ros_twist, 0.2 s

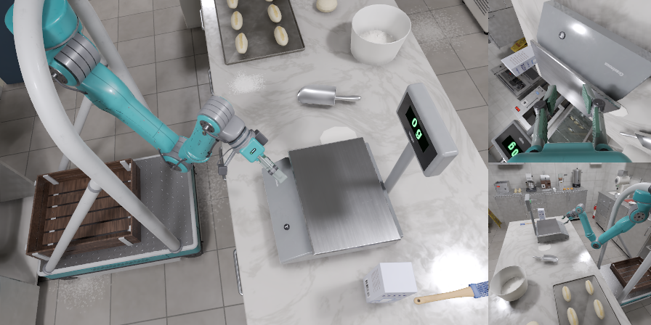R 805 -373 1073, 56 -48 -68, -16 74 -65, 45. Camera 737 -788 1930, -2 48 -88, 98 -15 -10

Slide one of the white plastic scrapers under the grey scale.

twist: {linear: {x: 0.225, y: 0.030, z: 0.091}, angular: {x: 0.63, y: -0.22, z: 0.36}}
gripper: {position: 0.036}
